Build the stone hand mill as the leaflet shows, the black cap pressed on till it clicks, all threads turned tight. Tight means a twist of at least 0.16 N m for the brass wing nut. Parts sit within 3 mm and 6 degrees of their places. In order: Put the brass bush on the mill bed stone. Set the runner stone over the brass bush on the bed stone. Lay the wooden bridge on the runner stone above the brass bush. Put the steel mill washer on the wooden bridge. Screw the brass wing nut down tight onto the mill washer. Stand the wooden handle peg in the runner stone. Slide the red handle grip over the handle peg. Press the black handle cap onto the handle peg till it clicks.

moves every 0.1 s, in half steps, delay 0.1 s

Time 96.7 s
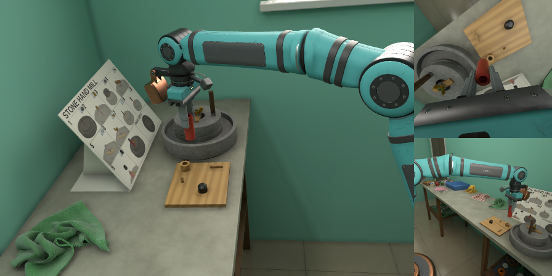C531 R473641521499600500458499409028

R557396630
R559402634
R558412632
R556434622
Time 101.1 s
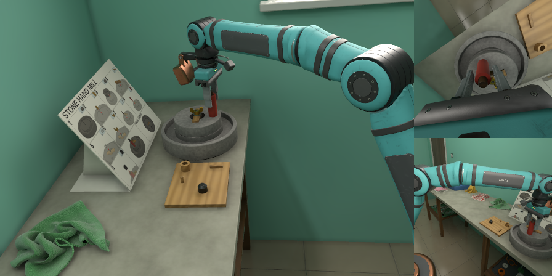C531 R488650557500600500458500409042

R500446496
R500406491
R499380483
R496376462
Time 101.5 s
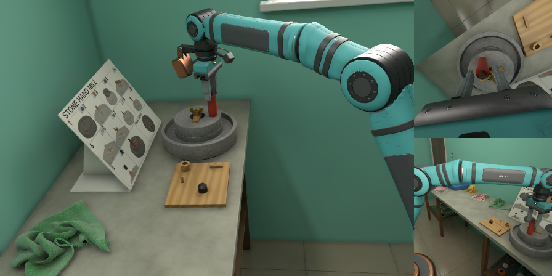C531 R488639556500600500458500409042

R492390435
R487428400
R483468371
R480512351
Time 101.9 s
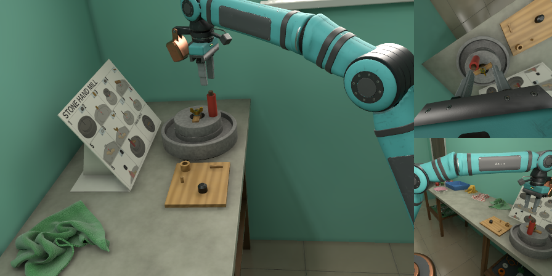C531 R486626544500600500458500409042

R479544343
R478570343
R479588344
R480600351
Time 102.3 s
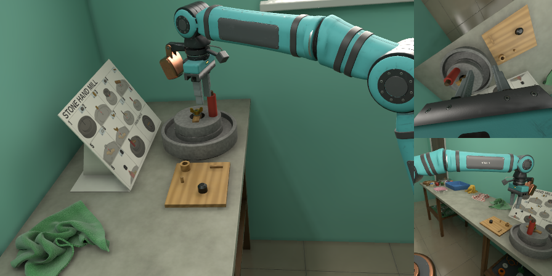C531 R483635520501600500458501409042

R482608354
R482614361
R483620367
R484622380
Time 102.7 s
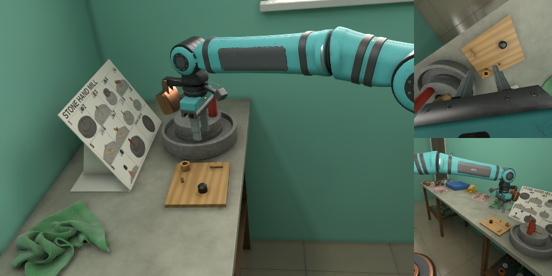C531 R480653498501600500458501409042

R487618394
R491600423
R495578452
R500548476
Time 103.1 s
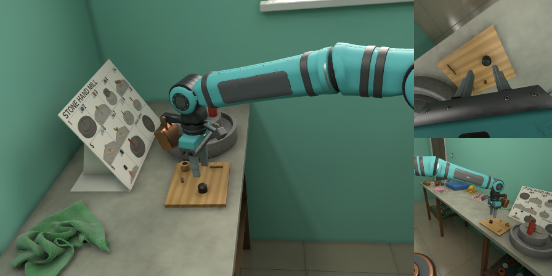C531 R478669485501600500458501409042

R501524488
hold
hold
hold
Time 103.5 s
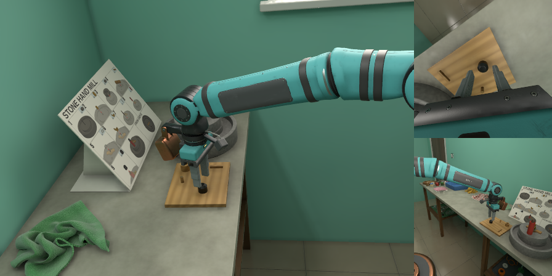C531 R478673483500600500458500409042

hold
hold
hold
R503498501
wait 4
R500514500
R500530500
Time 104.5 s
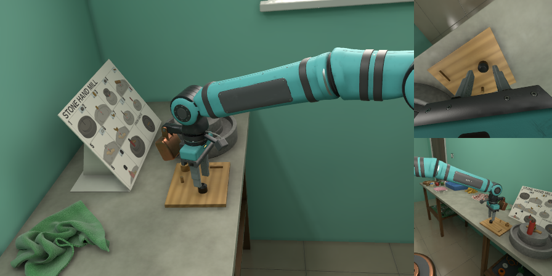C531 R478673484500600500458500409042

R500544500
R502546499
R502534499
hold
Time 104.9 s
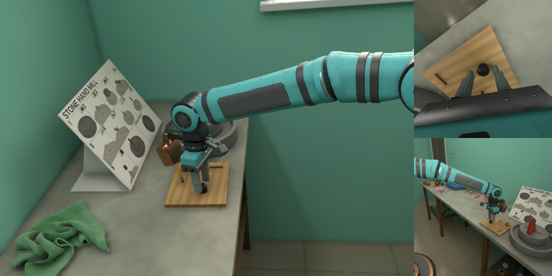C531 R478679484501600500458500409042

hold
R501500497501500502460
R501498497501500502460
R501496497500500500466
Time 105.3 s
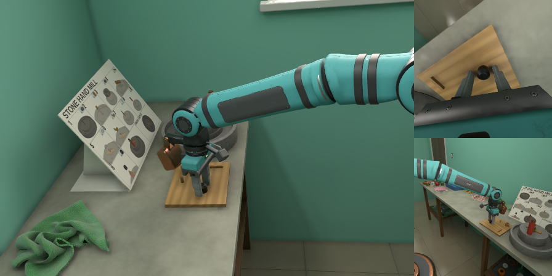C531 R478681484500600500458500409026

R502496499
hold
hold
R503484507
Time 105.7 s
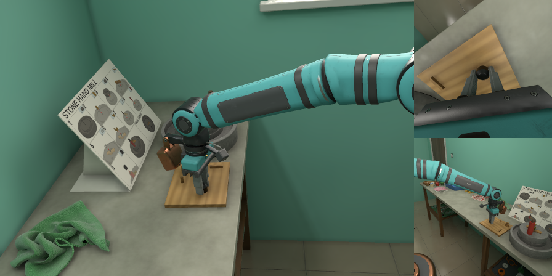C531 R478681484500600500458500409026

R504468518
R508442547
R513422576
R516406603
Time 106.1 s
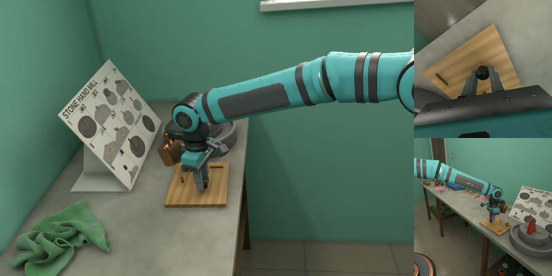C531 R478676488500600500458500409026

R519398619
R521394627
R521392631
R521394633
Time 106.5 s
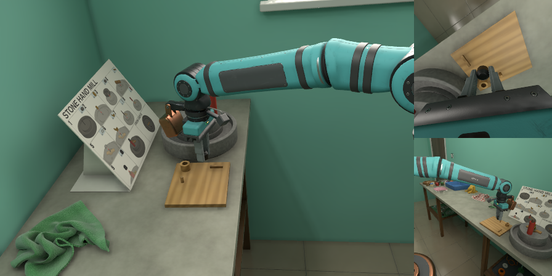C531 R481661506500600499458500409026

R522396635
R523400637
R522402639
R523408641
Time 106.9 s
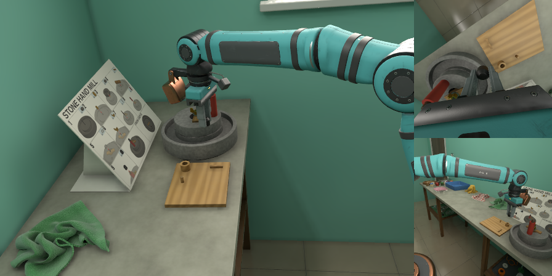C531 R484645527500600499458500409026

R523416641
R522440631
R519464612
R514496579
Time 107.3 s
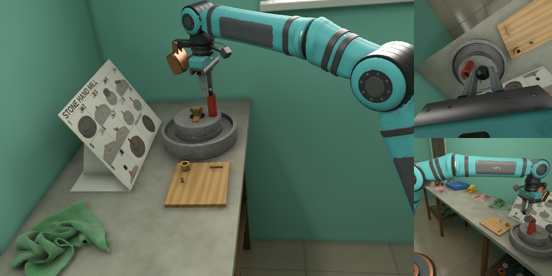C531 R487633549500600499458500409026

R508516547
R506520522
hold
hold
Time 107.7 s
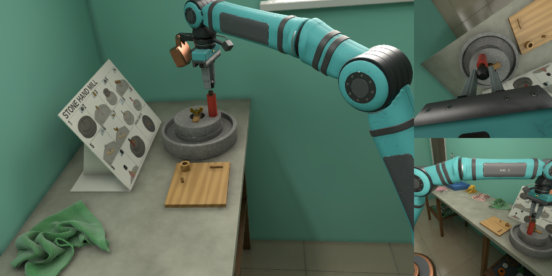C531 R488635557500600500458500409026

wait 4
R500498496
hold
hold
R500496496
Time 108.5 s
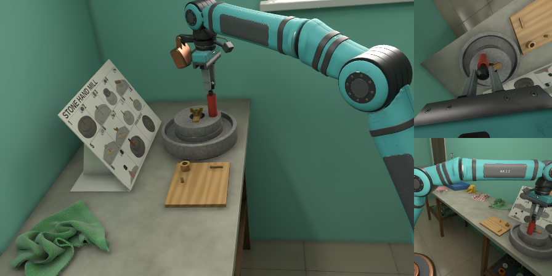C531 R488636557500600500458500409026

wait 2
R501506497
R501514497
R501524497
R501528497
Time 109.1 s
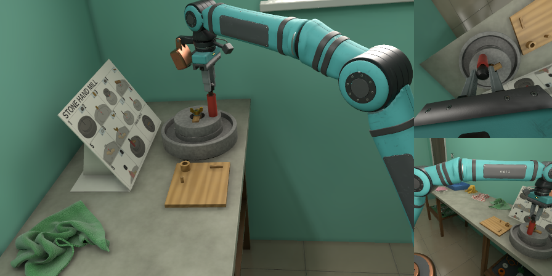C531 R488638557500600500458500409026

R501528497
R501526497
R501518497
hold
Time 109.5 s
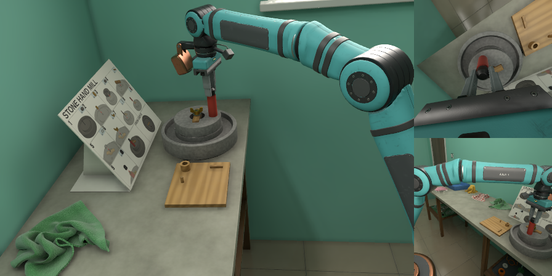C531 R488641557500600500458500409026

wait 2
R499506498
R499500498500500500514
hold
R501498497
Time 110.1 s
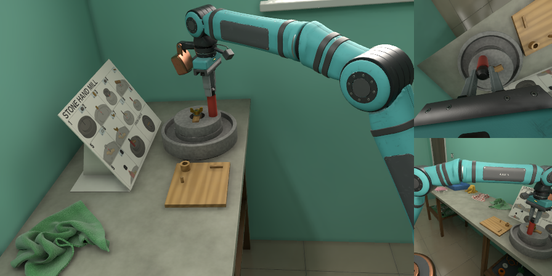C531 R488641557500600500458500409039

hold
hold
hold
hold
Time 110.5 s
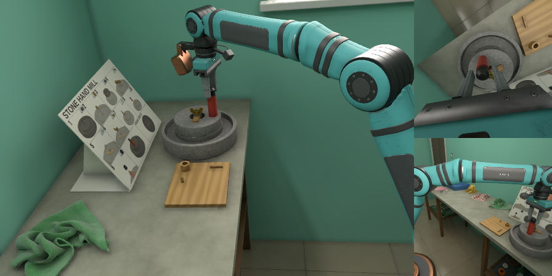C531 R488641557500600500458500409040

R501482497
R501462497500500500520
R501434497
R501414497
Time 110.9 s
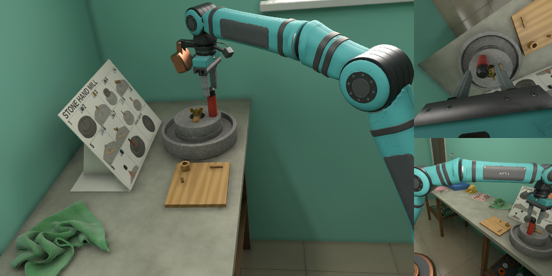C531 R488637557500600500458500409060

R501400497
R501400497
R501414497
R503434497
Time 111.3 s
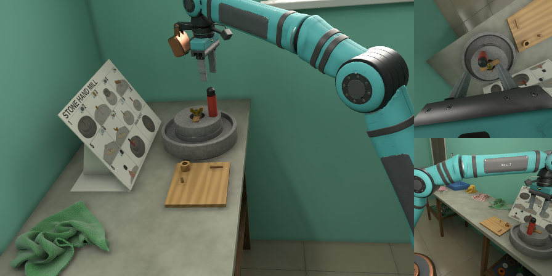C531 R488623557500600500458500409060

R503458497
hold
hold
hold
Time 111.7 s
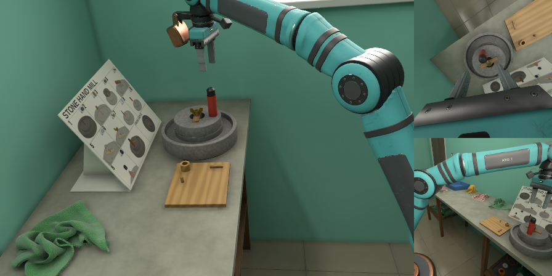C531 R488618557500600500458500409060

R500496496
hold
hold
hold
hold
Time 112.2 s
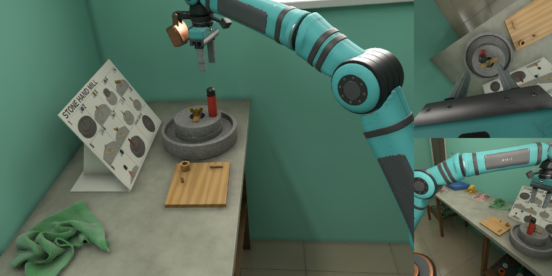C531 R488618557500600500458500409060

hold
hold
hold
hold
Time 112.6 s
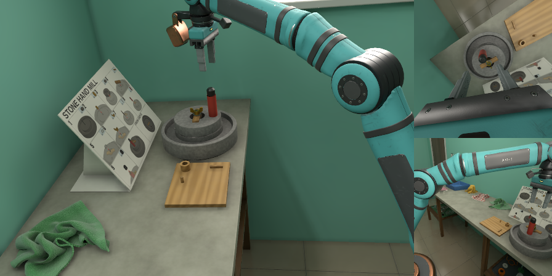C531 R488618557500600500458500409060

hold
hold
hold
hold
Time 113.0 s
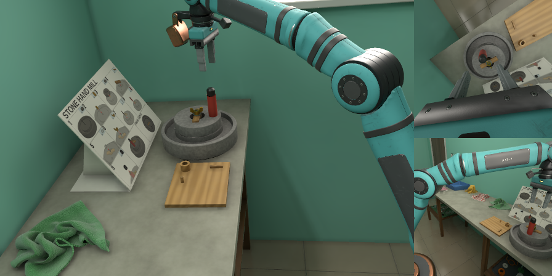C531 R488618557500600500458500409060

done
